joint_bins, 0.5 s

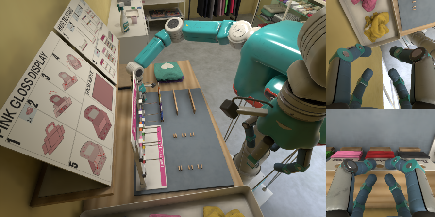R joints 48 77 -71 76 92 -64 -7, 434 -552 112, -1 0 -100, 96 27 -1, 23, tips 0 -18 123, 18 0 123, 0 18 123, -18 0 123. L joints 114 41 -75 62 -67 109 -40, 502 142 552, 0 0 -100, 0 -100 0, 42, tips 0 28 123, 28 0 123, 0 -28 123, -28 0 123. Torso joints 565. Base. Camera 750 185 861, -37 -58 -72, -82 57 -3

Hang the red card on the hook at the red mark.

125 117 119 115 128 140 125 45 128 128 128 128 128 128 128 128 128 128 128 128 128 128 128 129 128 128 128 85 128 128 128 128 128 128 128 128 128 128 128 128 129 128 128 128
